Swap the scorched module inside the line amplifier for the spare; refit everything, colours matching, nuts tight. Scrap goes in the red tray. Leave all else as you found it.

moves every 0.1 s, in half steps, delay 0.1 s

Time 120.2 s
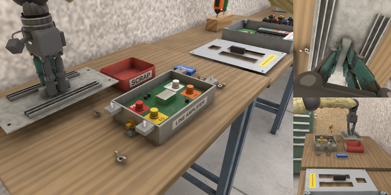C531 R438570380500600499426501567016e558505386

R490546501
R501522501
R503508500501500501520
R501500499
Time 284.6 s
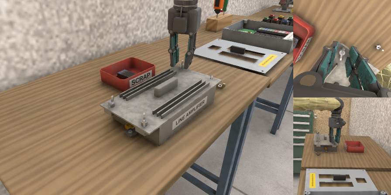C531 R527562411499600499593500464039e647500423

R499494499500408500500e498518507
R499494499500400500500
R501498499500396500500e501518507
R501498499500398500500
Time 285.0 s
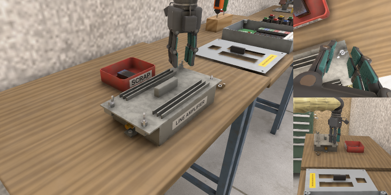C531 R527561411500600499595501532038e646503424

R500500500500396500500e498518507
R499500499500398500500
R499498499500398500500e500516506
R500498497500398500500
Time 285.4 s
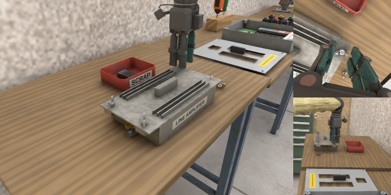C531 R527561411500600499536501593038e646508426

R499498499500396500500e500516506
R500498500501396501500
R500500500500398500500e500516506
R501500499500398500500
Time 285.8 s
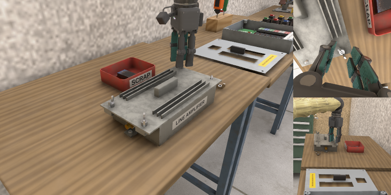C531 R527561411499600499459500591038e646511427

R499504499500400500462
R499502499500418500500e497512503
R500500497500446500500
R501500499500492500500
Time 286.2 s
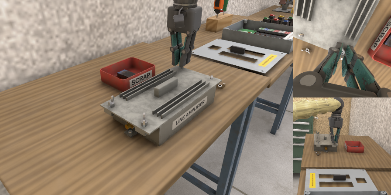C531 R527561411500600499416500554004e646513428

R500500500500536500500
R500500500500570500500e501494499
R500500500500592500500
R500500500500602500500e500492497
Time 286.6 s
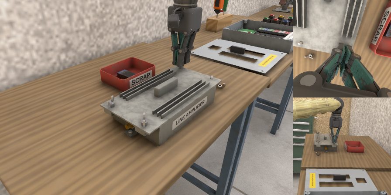C531 R527562411499600499446501584003e646511427

R500500500501604499500
R501500499500604500500
R501500499500604500500e502488496
R501500499501602499500
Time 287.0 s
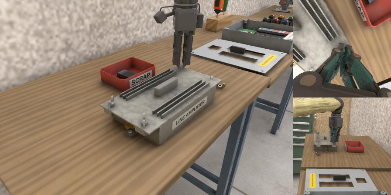C531 R527562411499600499512501599003e646509426

R500500497500602500500e499486496
R500500497500604500500
R500500497500602500500e500486494
R500500497500602500500
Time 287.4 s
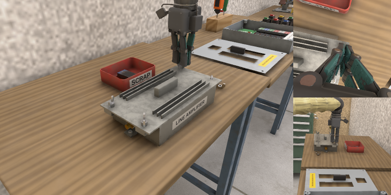C531 R527562411499600500584501554003e647505425

R500500497500604500500e500486494
R500500497499604499500
R500500497499600499500e500484494
R500500497500582500500
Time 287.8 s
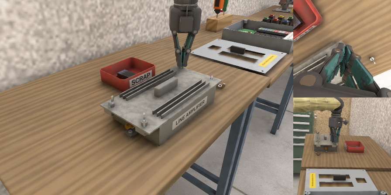C531 R527562411500600500599500488003e647502424

R500500497500558500500
R500500497500532500500
hold
hold
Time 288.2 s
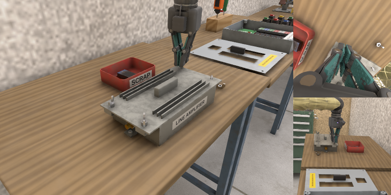C531 R527562411499600500588500453003e647499423

R499500499500476500532e498512504
R500498497500452500500
R500496497500426500500
R499494499500406500500e498516507
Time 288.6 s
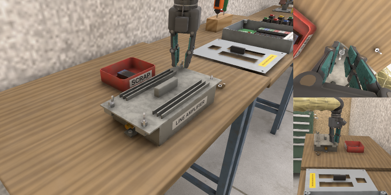C531 R527561411499600500599501484038e647501423

R499496499500398500500
R500500500500396500500e500520508
R500500500500398500500
R500500500500398500500e498520507
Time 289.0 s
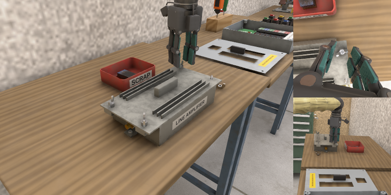C531 R527561411499600499586501550038e647504425

R499498499500398500500
R500500497500398500500e497516506
R500500497500398500500
R500500500500396500500e497518506
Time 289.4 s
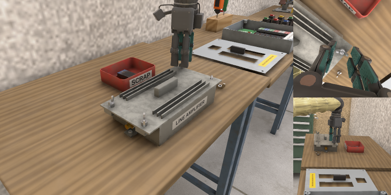C531 R527561411499600499516501599038e646509426

R500498500500398500500
R500500500500398500500
R499500499501396501500e498514504
R500504497501400501462
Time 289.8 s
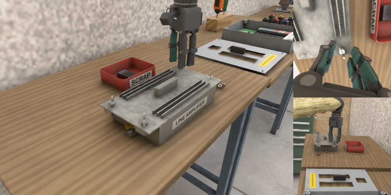C531 R527561411499600499442500581038e646512427

R501504499500418500500
R500500500500446500500e497508503
R499500499500490500500
R500502497500534500500
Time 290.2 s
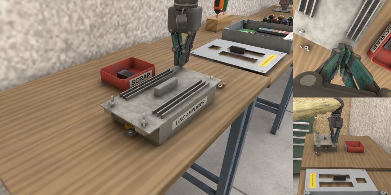C531 R527562411499600499415500553003e646513428

R500502497500572500500e500492497
R499502499500594500500
R499502499500604500500e499488496
R499502499500606500500
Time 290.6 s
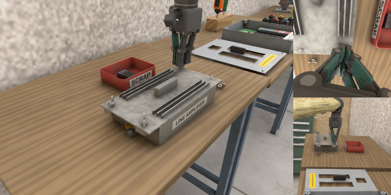C531 R527562411499600499464500593003e646511427

R499502499499604499500e500490497
R499502499500604500500
R499502499500604500500e499488496
R499502499500604500500
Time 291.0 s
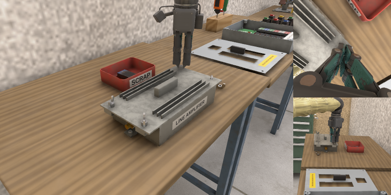C531 R527562411499600500531501595003e647509426

R499502499500604500500e499488496
R499502499499604499500
R500502500500604500500e500484494
R500502500500602500500
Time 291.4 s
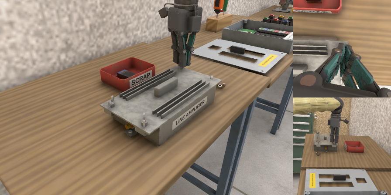C531 R527562411499600500589501545003e647505425

R500502500499602499500e499484493
R500502500499600499500
R500502500500582500500e502490496
R500502500500554500532
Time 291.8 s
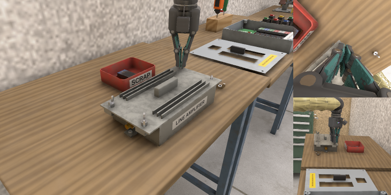C531 R527562411500600500596500472003e646501424

R500500500500510500500
R499496499500466500500
R500494497500430500500e501514507
R499494499500406500500
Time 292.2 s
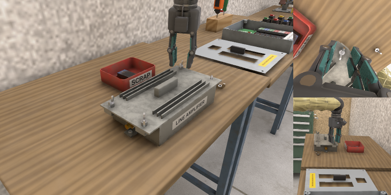C531 R527561411500600500599500484038e646502424

R500498500500398500500e501518507
R500500500500398500500
R501500499500396500500e501520507
R499498499500396500500
